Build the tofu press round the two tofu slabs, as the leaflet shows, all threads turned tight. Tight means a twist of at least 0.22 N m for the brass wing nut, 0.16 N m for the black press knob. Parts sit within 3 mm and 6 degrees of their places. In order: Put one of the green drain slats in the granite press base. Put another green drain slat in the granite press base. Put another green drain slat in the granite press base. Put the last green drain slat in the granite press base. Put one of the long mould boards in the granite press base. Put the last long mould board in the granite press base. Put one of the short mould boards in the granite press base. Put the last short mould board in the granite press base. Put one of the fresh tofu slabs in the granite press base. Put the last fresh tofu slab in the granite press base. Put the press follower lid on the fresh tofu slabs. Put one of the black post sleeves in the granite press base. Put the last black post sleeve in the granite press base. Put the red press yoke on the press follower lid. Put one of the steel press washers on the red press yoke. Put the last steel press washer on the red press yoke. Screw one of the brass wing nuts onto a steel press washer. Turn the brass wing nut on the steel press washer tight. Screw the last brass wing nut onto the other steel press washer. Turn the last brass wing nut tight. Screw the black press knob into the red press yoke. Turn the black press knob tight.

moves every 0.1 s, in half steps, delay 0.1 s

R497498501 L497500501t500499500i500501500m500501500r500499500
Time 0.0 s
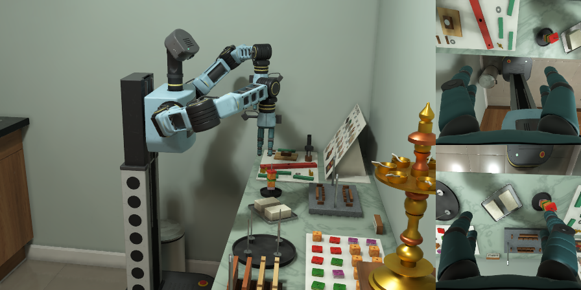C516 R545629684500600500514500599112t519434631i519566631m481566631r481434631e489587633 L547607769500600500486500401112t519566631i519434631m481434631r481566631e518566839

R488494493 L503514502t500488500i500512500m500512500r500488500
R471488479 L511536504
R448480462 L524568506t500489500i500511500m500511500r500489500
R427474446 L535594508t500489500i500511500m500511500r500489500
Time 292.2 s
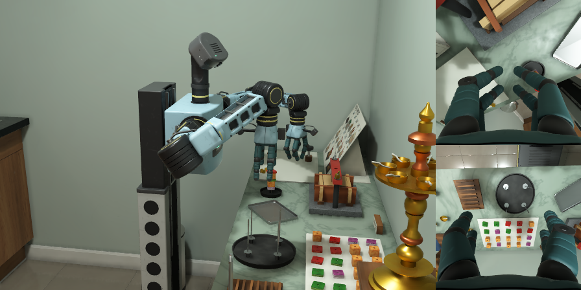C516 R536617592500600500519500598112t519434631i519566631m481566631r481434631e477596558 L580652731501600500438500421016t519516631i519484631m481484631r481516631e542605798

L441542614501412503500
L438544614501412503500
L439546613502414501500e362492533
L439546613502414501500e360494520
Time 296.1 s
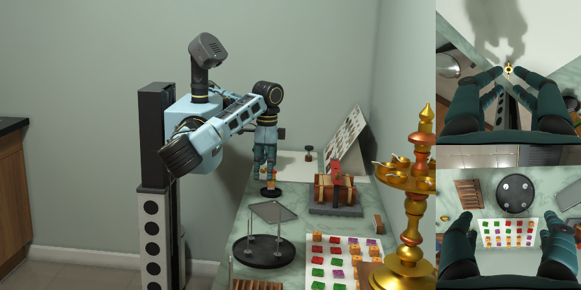C516 R536617592500600500519500598112t519434631i519566631m481566631r481434631e477596558 L554672780500600500562500422016t519516631i519484631m481484631r481516631e485601809

L498500499
Le497506501
hold
hold
hold
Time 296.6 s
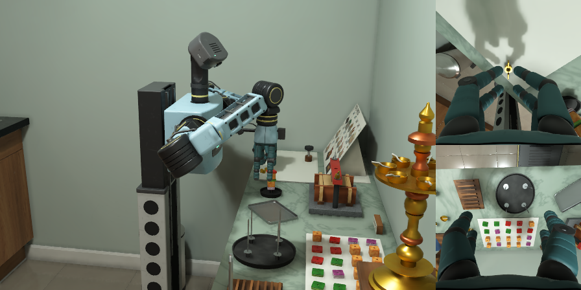C516 R536617592500600500519500598112t519434631i519566631m481566631r481434631e477596558 L554672780500600500562500422016t519516631i519484631m481484631r481516631e485601809

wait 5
L497500501501498498500
hold
hold
hold
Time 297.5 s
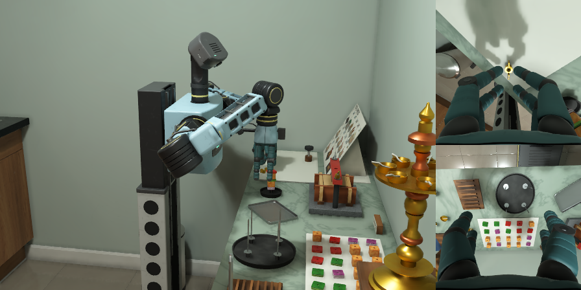C516 R536617592500600500519500598112t519434631i519566631m481566631r481434631e477596558 L554672780500600500563500422016t519516631i519484631m481484631r481516631e485601809

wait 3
L498498499499496502500
L498498499499494502500
L500498500499494502500
L500498500500496500500
hold
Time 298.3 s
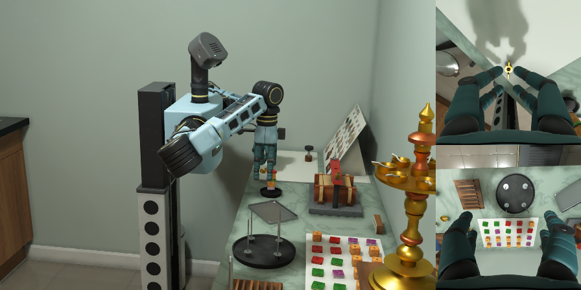C516 R536617592500600500519500598112t519434631i519566631m481566631r481434631e477596558 L554672780500600500565500424016t519516631i519484631m481484631r481516631e485601809

hold
hold
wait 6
L498514499500502500500
L498530499500506500500
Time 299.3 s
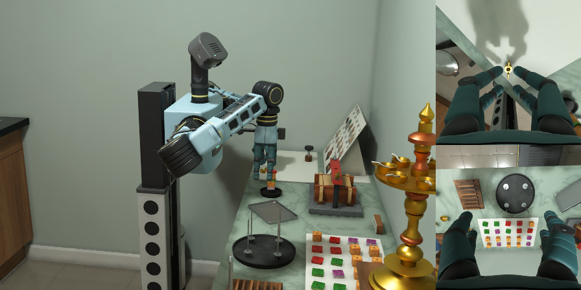C516 R536617592500600500519500598112t519434631i519566631m481566631r481434631e477596558 L554672780500600500565500424016t519516631i519484631m481484631r481516631e485602809

L498542499
L500546500
L500542500
L498536499501502498500
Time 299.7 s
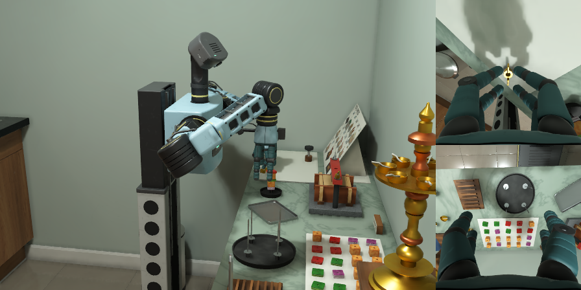C516 R536617592500600500519500598112t519434631i519566631m481566631r481434631e477596558 L554679780499600500564500423016t519516631i519484631m481484631r481516631e487601809

L498524499
hold
hold
hold
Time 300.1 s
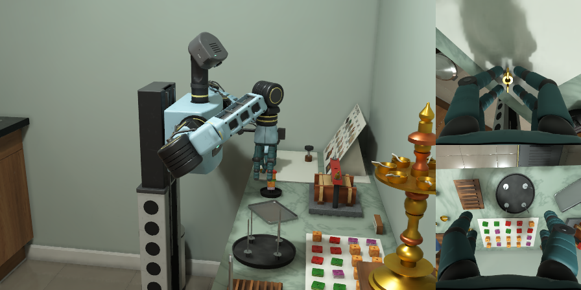C516 R536617592500600500519500598112t519434631i519566631m481566631r481434631e477596558 L554683780500600500563500422016t519516631i519484631m481484631r481516631e490601810

Lt500495500i500505500m500505500r500494500
hold
Lt500495500i500505500r500494500
Lt500495500i500506500m500505500r500494500
Lt500495500i500505500m500505500r500494500
